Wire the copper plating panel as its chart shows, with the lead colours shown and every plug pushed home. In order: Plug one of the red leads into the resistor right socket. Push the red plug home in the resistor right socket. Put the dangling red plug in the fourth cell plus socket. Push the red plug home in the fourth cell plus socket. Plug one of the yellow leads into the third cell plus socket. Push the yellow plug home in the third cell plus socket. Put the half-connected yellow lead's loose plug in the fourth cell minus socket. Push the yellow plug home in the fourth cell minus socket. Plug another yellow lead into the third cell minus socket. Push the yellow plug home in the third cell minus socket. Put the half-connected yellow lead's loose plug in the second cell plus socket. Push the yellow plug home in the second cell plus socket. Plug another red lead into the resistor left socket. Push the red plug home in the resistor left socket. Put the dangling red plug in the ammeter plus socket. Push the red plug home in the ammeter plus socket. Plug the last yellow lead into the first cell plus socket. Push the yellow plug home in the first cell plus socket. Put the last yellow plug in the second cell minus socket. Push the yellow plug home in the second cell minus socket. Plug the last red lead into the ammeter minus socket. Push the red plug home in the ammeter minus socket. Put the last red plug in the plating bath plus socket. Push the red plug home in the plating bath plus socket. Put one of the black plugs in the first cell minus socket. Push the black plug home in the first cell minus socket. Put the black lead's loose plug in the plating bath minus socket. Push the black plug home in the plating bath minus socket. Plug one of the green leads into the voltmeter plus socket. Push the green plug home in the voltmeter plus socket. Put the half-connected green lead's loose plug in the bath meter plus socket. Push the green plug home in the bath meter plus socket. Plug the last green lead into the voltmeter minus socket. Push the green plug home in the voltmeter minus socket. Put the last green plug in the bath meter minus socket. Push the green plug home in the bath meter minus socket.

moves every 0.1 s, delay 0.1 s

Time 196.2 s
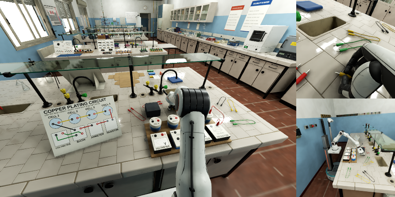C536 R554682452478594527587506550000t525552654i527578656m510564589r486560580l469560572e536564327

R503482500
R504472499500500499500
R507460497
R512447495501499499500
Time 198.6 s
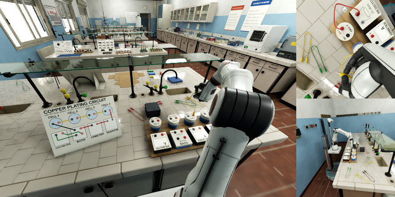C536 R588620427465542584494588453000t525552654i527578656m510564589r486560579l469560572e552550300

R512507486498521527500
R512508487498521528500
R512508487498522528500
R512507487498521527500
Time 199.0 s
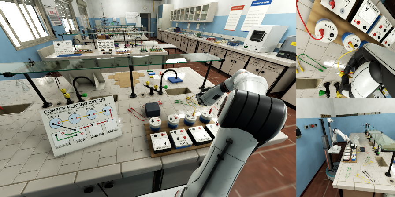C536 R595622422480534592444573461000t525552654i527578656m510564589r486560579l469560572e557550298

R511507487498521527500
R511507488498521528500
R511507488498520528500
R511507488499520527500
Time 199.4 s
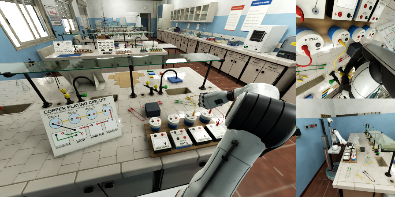C536 R601626417497533594410540483000t525552654i527578656m510564589r486560579l469560572e560551296

R511507489500520527500
R510507490500519526500
R509511491500516523500
R508516492501513518500
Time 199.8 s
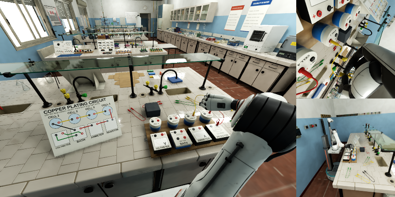C536 R606629414509535593400507507000t525552654i527578656m510564589r486560579l469560572e563551294

R506521494501510513500
R503523496501506508500
R501518497501503504500
R500508498
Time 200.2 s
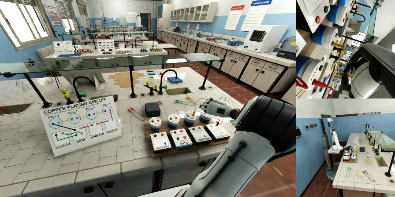C536 R608639412514536592402492517000t525552654i527578656m510564589r486560579l469560572e567553296

R500501498500501500500
R499499499
hold
hold
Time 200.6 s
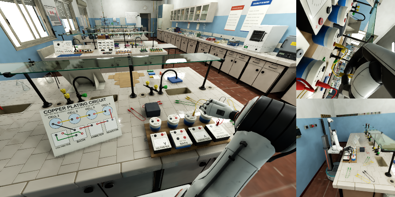C536 R608639412514536592402492518000t525552654i527578656m510564589r486560579l469560572e567553296

hold
R499500499
R500503499499499499500
R500505500
R500504500499500500500
R499504500498500499500
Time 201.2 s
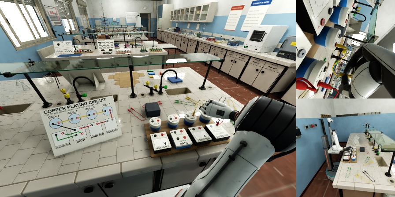C536 R608641412514537592402493517000t525552654i527578656m510564589r486560579l469560572e567554296

R499504499
R499504499499499499500
R500504499
R500504500499500499500
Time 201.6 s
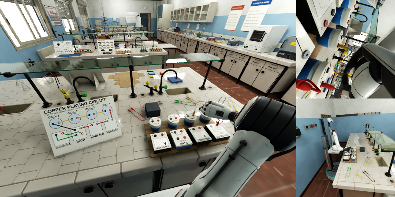C536 R608643412514538591402495517000t525552654i527578656m510564589r486560579l469560572e568554297

R499505499t501508496r499501500
R498505499499500500500
R499505499
R500504500
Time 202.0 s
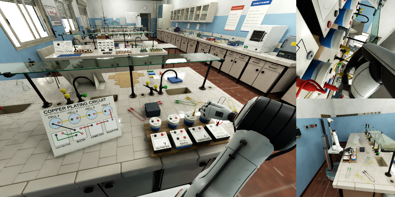C536 R608646412514540591402496517000t525552654i527578656m510564589r485561580l469560572e569555298

R499504500
R499504499
R499504499
R499503499
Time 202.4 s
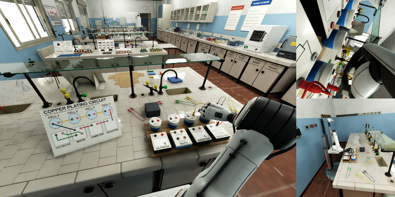C536 R608648412514540591402496517000t525552654i527578656m510564589r485561580l469560572e569556298

R499502499
R499503499
R499503499
R499499499
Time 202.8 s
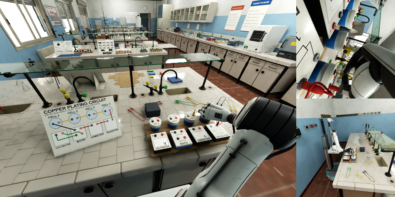C536 R609649412514539591402495517000t524553654i526578656m510564589r485561580l469560572e570556299

hold
hold
hold
hold
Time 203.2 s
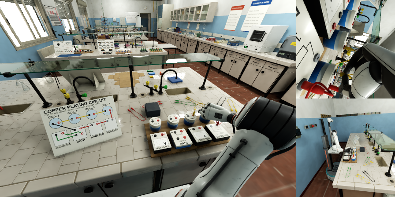C536 R608649412514540591402495517000t525553654i527578656m510564589r485561580l469560572e570556298

hold
R499497500
R499496500
R499496499
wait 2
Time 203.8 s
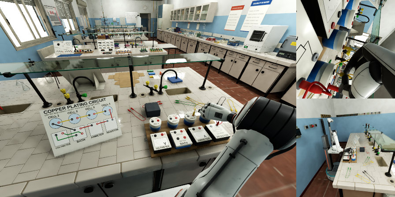C536 R608648412514540591402496517000t525553654i527578656m510564589r485561580l469560572e569555298

hold
Rt502507497
hold
R499499500
hold
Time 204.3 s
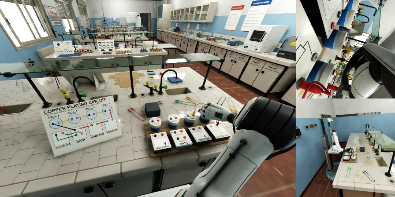C536 R608648412514540591402495517000t525552654i527578656m510564589r485561580l469560572e569555298

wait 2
R499500499
R500500499
R501501499
R500502499
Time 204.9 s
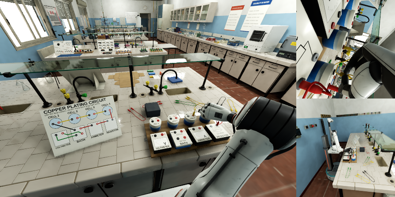C536 R609648412514540591402496517000t525552654i527578656m510564589r485561580l469560572e569556298

R499503499501500500500
R499503499
R499503499
R499499499
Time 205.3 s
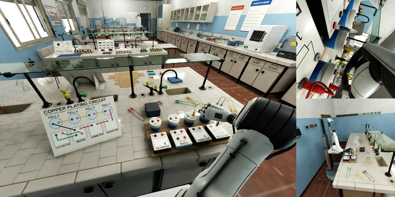C536 R609649412514539591402495517000t525553654i526578656m510564589r485561580l469560572e570556299

hold
hold
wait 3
R499498500
R499496500
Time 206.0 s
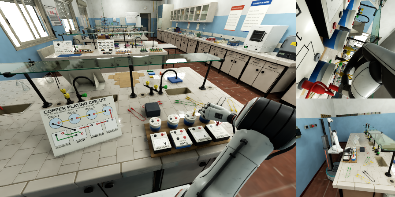C536 R609648412514539591402495517000t526552654i527578656m510564589r485561580l469560572e570556298

hold
hold
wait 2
R499499500
R499499503
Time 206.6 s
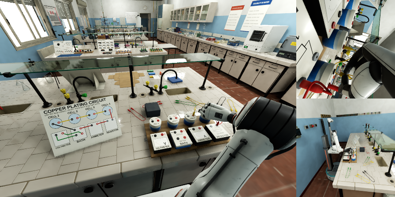C536 R609648412514539591402495517000t526552654i527578656m510564589r485561580l469560572e570556298

R499500504
R499501502
R499502500
R499502499
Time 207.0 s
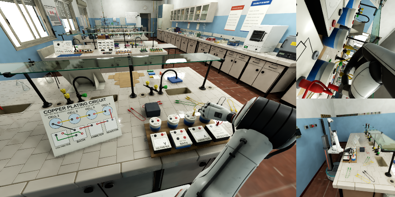C536 R609648414514539591402495517000t526552654i527578656m510564589r485561580l469560572e570556299

R499502499
R499503498
R499499499
hold
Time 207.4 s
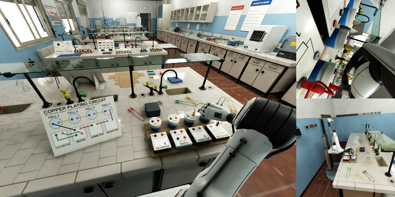C536 R609649413514539591402495517000t525553654i526578656m510564589r485561580l469560572e570556299

hold
hold
R499499499
hold
hold
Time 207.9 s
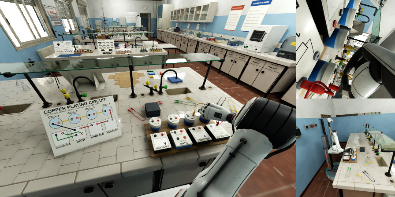C536 R609649413514539591402495517000t525552654i527578656m510564589r485561580l469560572e570556299

R499498499
R499496499
R499496499
hold
hold
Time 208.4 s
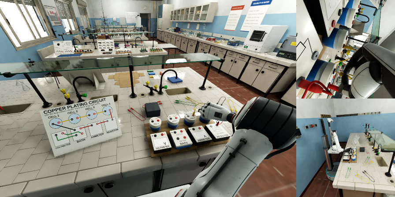C536 R609648413514539591402495517000t525552654i527578656m510564589r485561580l469560572e570556299

R499500499
R500501499
R500501499
hold
hold
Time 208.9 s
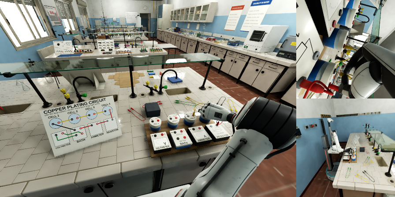C536 R609648413514539591402495517000t525552654i527578656m510564589r485561580l469560572e570556299

hold
R499500499
R499501499
R499502499
R499502499
R499502500
